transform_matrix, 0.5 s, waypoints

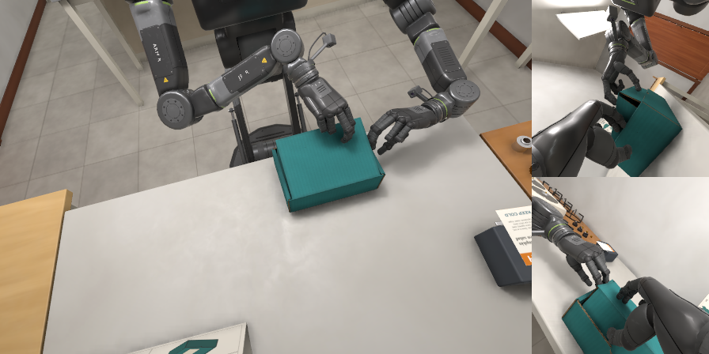R 373 128 919, 28 13 -95, 87 39 31, 52, tips 15 15 124, 23 83 126, 7 82 125, -10 41 67, -21 39 60. L 420 224 876, 39 -70 -60, 10 68 -73, 30, tips 15 -24 125, 24 -68 125, 6 -70 125, -10 -40 66, -22 -39 59. Base. Camera 763 -57 1467, -49 -1 -87, 19 97 -12
right matrix: -0.414 0.866 0.281 0.373 0.910 0.394 0.126 0.128 -0.002 0.308 -0.951 0.919; gripper: 0.052; thumb: 0.015 0.015 0.124; index: 0.023 0.083 0.126; middle: 0.007 0.082 0.125; ring: -0.010 0.041 0.067; little: -0.021 0.039 0.060
left matrix: -0.915 0.105 0.390 0.420 -0.220 0.680 -0.699 0.224 -0.339 -0.725 -0.599 0.876; gripper: 0.030; thumb: 0.015 -0.024 0.125; index: 0.024 -0.068 0.125; middle: 0.006 -0.070 0.125; ring: -0.010 -0.040 0.066; little: -0.022 -0.039 0.059
base: 0.000 0.000 0.000

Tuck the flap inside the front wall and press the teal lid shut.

right matrix: -0.414 0.865 0.282 0.360 0.910 0.395 0.126 0.128 -0.002 0.309 -0.951 0.919; gripper: 0.051; thumb: 0.015 0.012 0.125; index: 0.023 0.076 0.125; middle: 0.006 0.079 0.125; little: -0.021 0.039 0.059
left matrix: -0.918 0.097 0.385 0.421 -0.210 0.705 -0.678 0.238 -0.337 -0.703 -0.627 0.886; gripper: 0.021; index: 0.021 -0.049 0.120; middle: 0.006 -0.071 0.126; little: -0.021 -0.039 0.059
